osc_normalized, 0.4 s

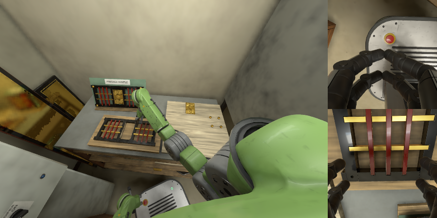R 536 -75 844, 0 0 -100, 47 88 0, 106, tips 19 -61 147, 18 61 147, -18 61 147, -18 -61 147. L 159 157 492, 0 0 -100, 0 -100 0, 0, tips 18 9 146, 18 -4 146, -18 -6 146, -18 7 146. Base. Head -22 50. Camera 103 -28 1498, 59 -24 -77, -38 -92 0

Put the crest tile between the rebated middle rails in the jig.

[0.069, -0.586, -0.019, 0.005, 0.001, -0.013, -0.30, 0.000, 0.040, 0.000, 0.000, -0.092, -0.009, 0.000, -0.092, -0.010, 0.000, 0.092, -0.009, 0.000, 0.000, 0.000, 0.000, 0.000, 0.000, 1.00, 0.000, 0.000, 0.000, 0.000, 0.000, 0.000, 0.000, 0.000, 0.000, 0.000, 0.000, 0.000, 0.000, 0.000, 0.000, 0.000, 0.000]
